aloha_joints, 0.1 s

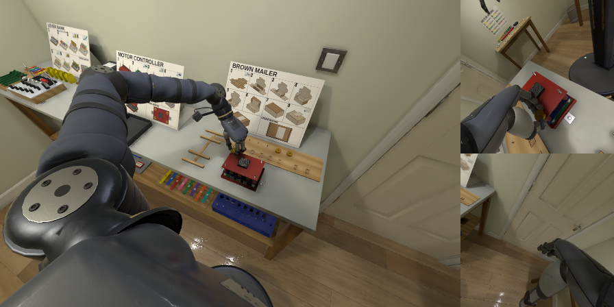R joints -8 65 54 127 79 -105 16, 357 -451 332, 0 0 -100, 100 0 0, 96, tips 15 -12 123, 21 106 124, 4 106 125, -13 107 122, -28 104 102. L joints 88 65 -109 88 128 -62 -89, 477 323 92, 1 2 -100, 9 100 3, 16, tips 16 -33 124, 24 -64 126, 6 -63 125, -10 -43 56, -22 -41 51. Torso joints 736. Base. Head 38 50. Camera 110 48 622, 50 40 -77, 62 -78 0
[1.527, 1.134, -1.903, 1.536, 2.238, -1.082, -1.550, 0.17, 0.016, -0.033, 0.124, 0.024, -0.064, 0.126, 0.006, -0.063, 0.125, -0.010, -0.043, 0.056, -0.022, -0.041, 0.051, -0.145, 1.127, 0.941, 2.214, 1.379, -1.830, 0.276, 1.00, 0.015, -0.012, 0.123, 0.021, 0.106, 0.124, 0.004, 0.106, 0.125, -0.013, 0.107, 0.122, -0.028, 0.104, 0.102, 0.736, 0.000, 0.000, 0.000, 0.670, 0.880]

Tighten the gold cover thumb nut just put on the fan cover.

[1.515, 0.990, -1.883, 1.387, 2.227, -1.372, -1.915, 0.00, 0.016, -0.057, 0.114, 0.021, -0.050, 0.121, 0.005, -0.052, 0.120, -0.010, -0.042, 0.056, -0.021, -0.041, 0.052, -0.145, 1.128, 0.941, 2.212, 1.379, -1.830, 0.276, 1.00, 0.015, -0.012, 0.123, 0.021, 0.106, 0.124, 0.004, 0.106, 0.125, -0.013, 0.107, 0.122, -0.028, 0.104, 0.102, 0.735, 0.000, 0.000, 0.000, 0.667, 0.880]
